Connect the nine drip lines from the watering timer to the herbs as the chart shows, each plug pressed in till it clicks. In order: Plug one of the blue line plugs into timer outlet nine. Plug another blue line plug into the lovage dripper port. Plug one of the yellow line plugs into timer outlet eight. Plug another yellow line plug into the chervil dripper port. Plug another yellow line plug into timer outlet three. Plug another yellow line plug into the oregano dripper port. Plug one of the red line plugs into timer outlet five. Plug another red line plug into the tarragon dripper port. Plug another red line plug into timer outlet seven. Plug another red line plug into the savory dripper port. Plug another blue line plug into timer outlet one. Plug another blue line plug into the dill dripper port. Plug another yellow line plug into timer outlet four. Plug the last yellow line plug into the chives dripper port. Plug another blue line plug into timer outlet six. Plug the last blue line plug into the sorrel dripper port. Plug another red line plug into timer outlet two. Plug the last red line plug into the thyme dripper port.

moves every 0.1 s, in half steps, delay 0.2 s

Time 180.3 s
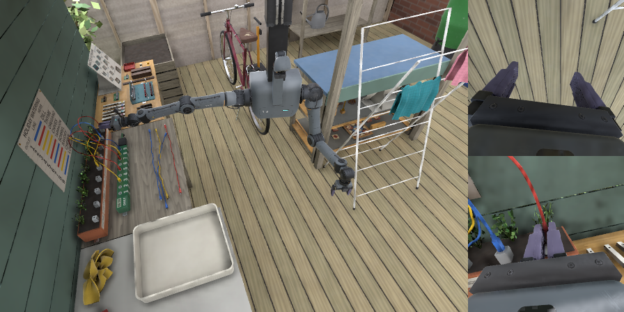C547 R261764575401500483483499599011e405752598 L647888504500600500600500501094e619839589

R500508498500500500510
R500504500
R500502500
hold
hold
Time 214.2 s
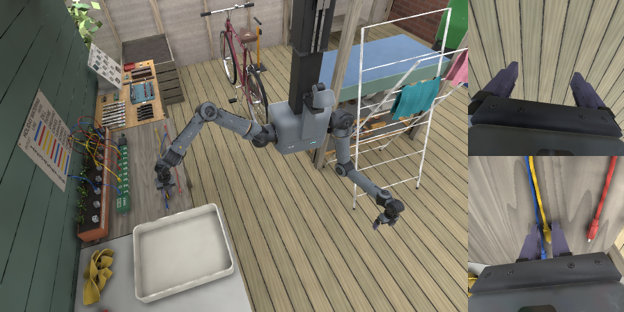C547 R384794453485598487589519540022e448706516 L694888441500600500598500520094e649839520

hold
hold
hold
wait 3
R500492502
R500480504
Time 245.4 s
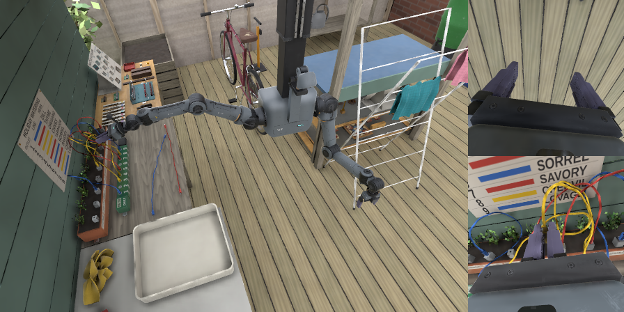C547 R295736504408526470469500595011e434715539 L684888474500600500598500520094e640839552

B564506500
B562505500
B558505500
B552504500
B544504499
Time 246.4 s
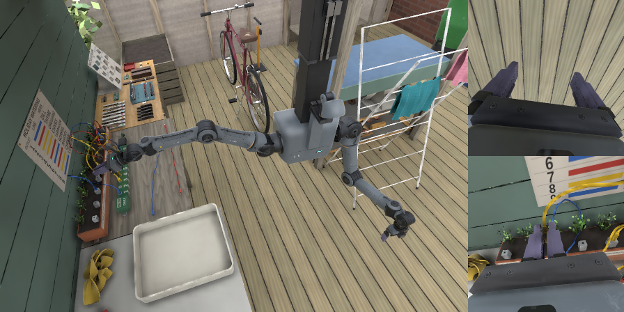C547 R311736452408526470469500595011e449715488 L699887421500600500598500520094e655839501

hold
hold
hold
hold
hold
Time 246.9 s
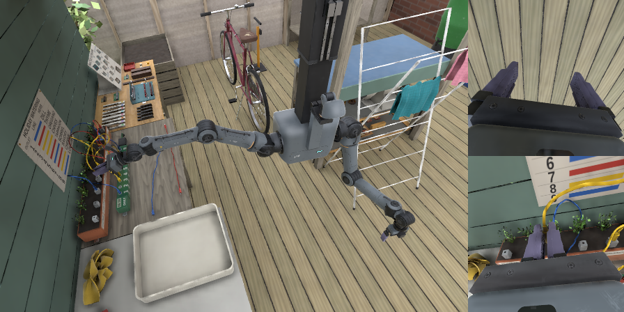C547 R310736453408526470469500595011e449715489 L699888423500600500598500520094e655839501

hold
hold
hold
R498510484500500504500
R493524467497500508500
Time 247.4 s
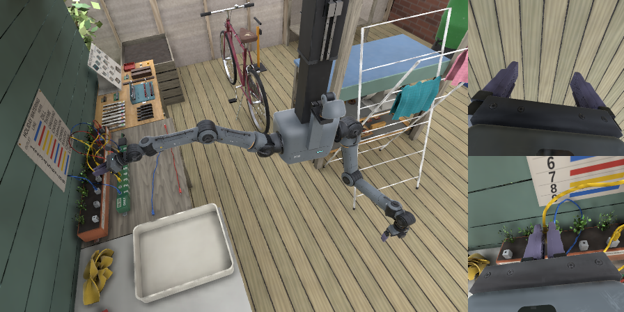C547 R310736452408525470469500595011e449715488 L699888422500600500598500520094e655839501

R490544443495500512500
R484558424494500515500
R478564423496500516500
R473560437497500514500
R474552461
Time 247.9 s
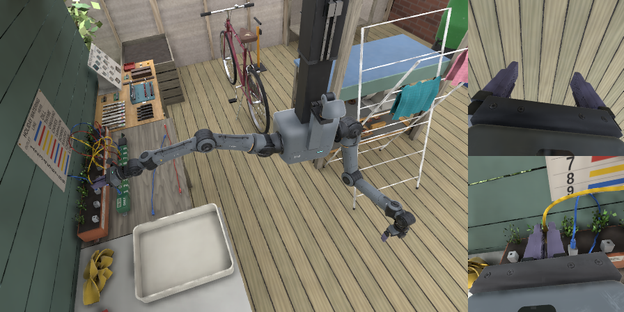C547 R306750434406513470469500595011e444728480 L699888422500600500598500520094e655839501

R478542484500500504500
R486526497
R494516503
hold
hold
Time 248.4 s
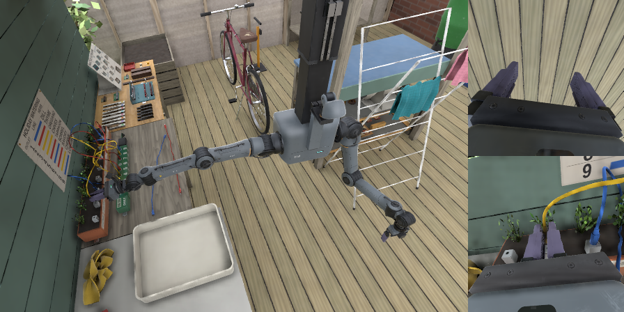C547 R302759432405511470470500595011e440749477 L699888422500600500598500520094e655839501

hold
hold
R502506496
R505510494
R505510494
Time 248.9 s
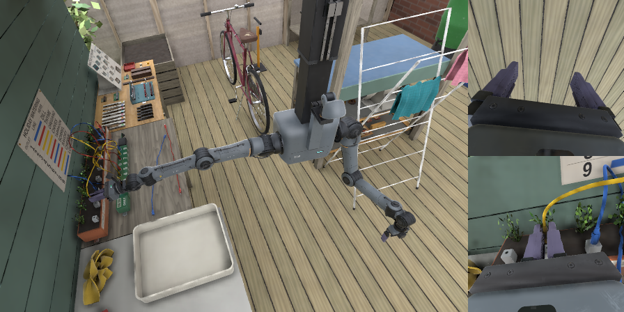C547 R302760431405510470469500595011e440749476 L699888422500600500598500520094e655839501

R502508498
R502514500
R504522500
R506528503
R508536503
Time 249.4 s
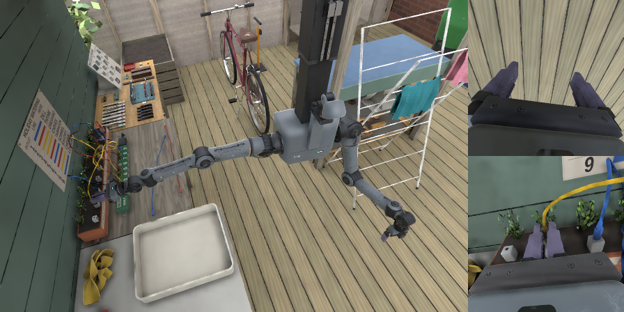C547 R303761431405509470470499595011e440746476 L699888422500600500598500520094e655839501

R508540503
R508542503
hold
hold
R504518502500500496500
R500504502500500500510
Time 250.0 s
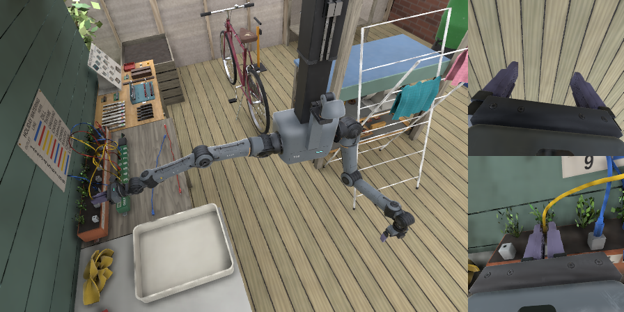C547 R303763431405507470470499595011e441745477 L698888422500600500598500520094e655839501

R500502500
R500500500
hold
R500500500500500500500
hold
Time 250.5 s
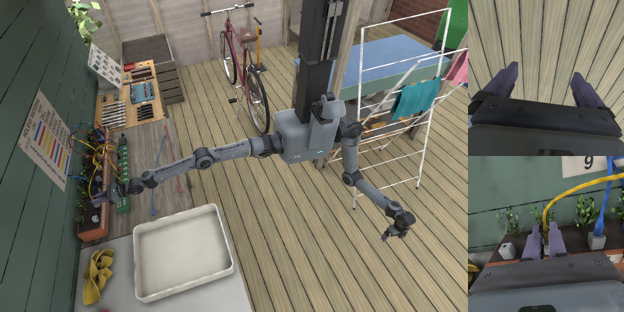C547 R303763431405507470470499595021e440748477 L699888422500600500598500520094e655839501

R502500498
R508496497
R520490504
R537472512
R552456522502498498500
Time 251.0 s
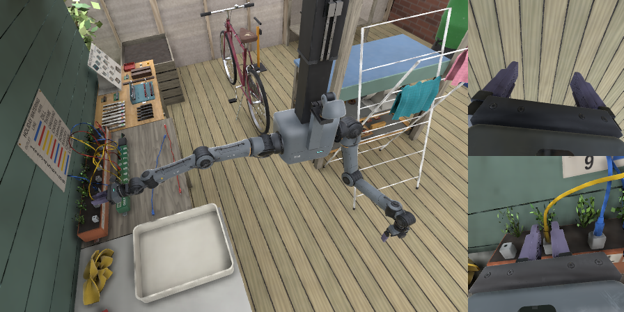C547 R304762430405507470470499595021e441741477 L699888422500600500598500520094e655839501

R564452537511492491500
R572456556522486484500
R574476580533476473500
R574500598544468464500
R577514609551462459500e532450540
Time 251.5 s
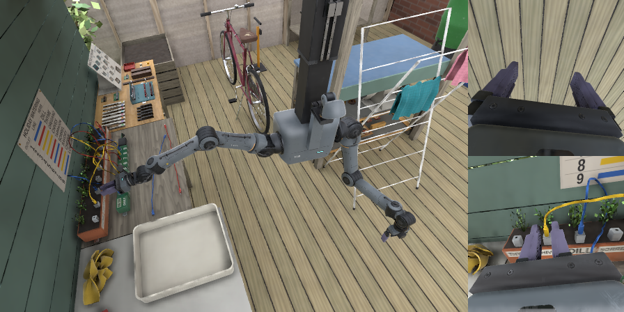C547 R323751444410522462459489590021e455708483 L699888422500600500598500520094e655839501

R580518613555460458500
R582524613555460456500
R582530615555460456500
R582542617557462456500
R580552617559466454500
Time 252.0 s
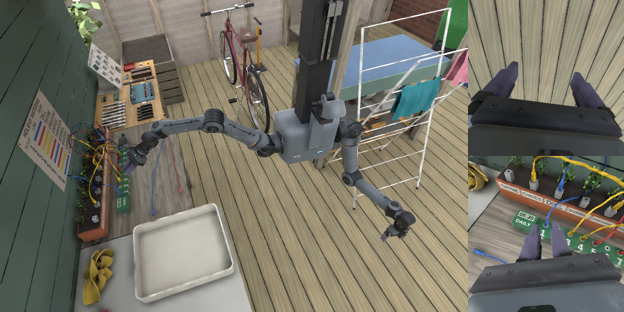C547 R345757476444572459424474560021e460700495 L699888422500600500598500520094e655839501

R580556619559468454500
R578554619559468456500
R575550613557470458500
R567542604552474461500
R550532578539480470500
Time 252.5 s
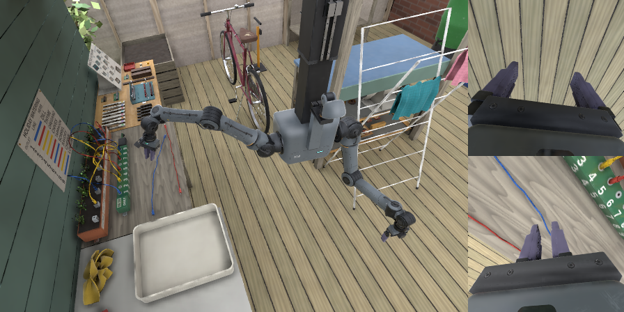C547 R364769506482598492404485525021e455705500 L699888422500600500598500520094e655839501

R533520550526486479500
R515510526515492488500
hold
R500500500
hold
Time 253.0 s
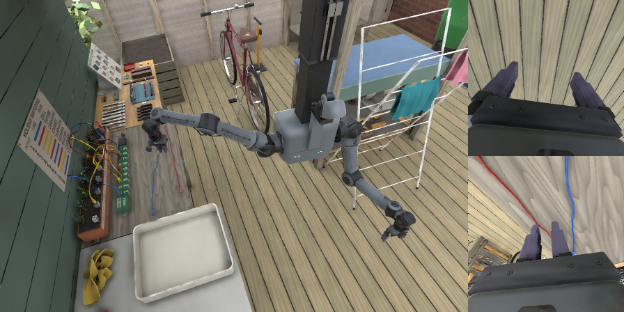C547 R373775521502599517401500510021e452709496 L699888422500600500598500520094e655839501

hold
B493499500
B481498500
B467497500
B455496500
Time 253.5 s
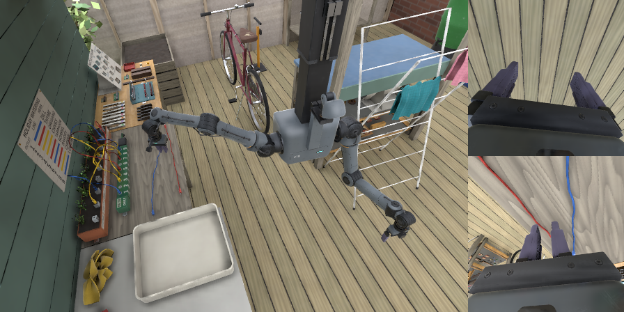C547 R372776525502599517401500510021e451709500 L698887425500600500598500520094e654839504

B447495500
B442495500
B441495501
B445495501
B452496500
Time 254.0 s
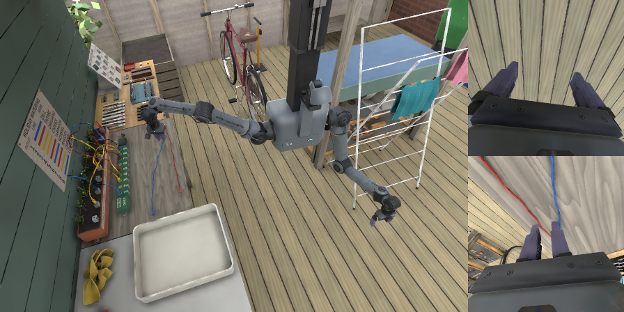C547 R363775555502598517400500510021e443709527 L689888457500600500598500520094e645839533

B462497500
B475498500
B489499500
hold
hold
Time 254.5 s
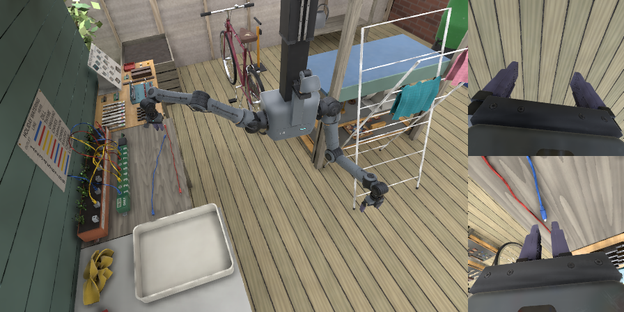C547 R359775571502598517400500510021e438709545 L685888473500600500598500520094e640839550

hold
hold
hold
hold
hold
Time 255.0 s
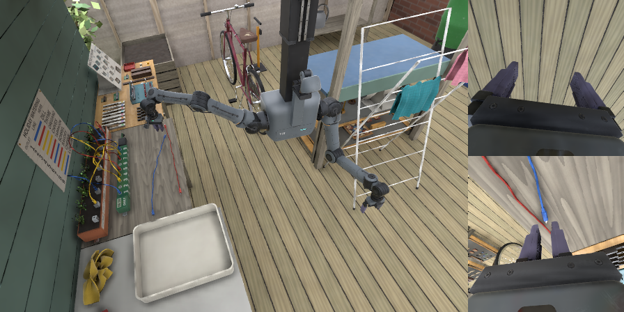C547 R359775570502598517400500510021e438709545 L685888472500600500598500520094e640839550

R502512498
R502528500
R502548502500498500500
R502562502500496500500
R502560500
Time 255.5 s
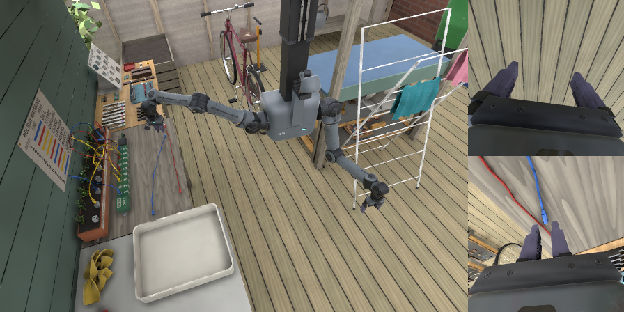C547 R359781570502598517400500509021e436711541 L685888471500600500598500520094e640839550

R502552502
R502538504
R500526504
R500516502
R500510500
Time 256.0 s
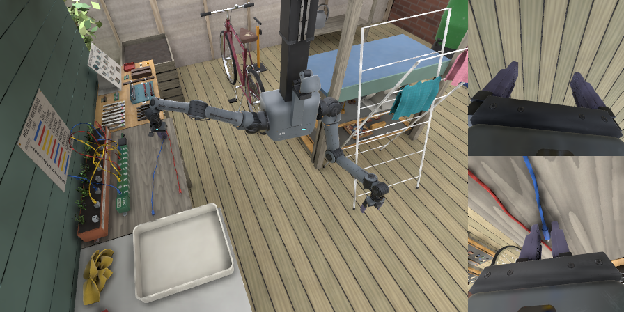C547 R360794570502598517400500508021e434717536 L685888471500600500598500520094e640839550

R500508500
hold
R500508500500500500478
hold
hold
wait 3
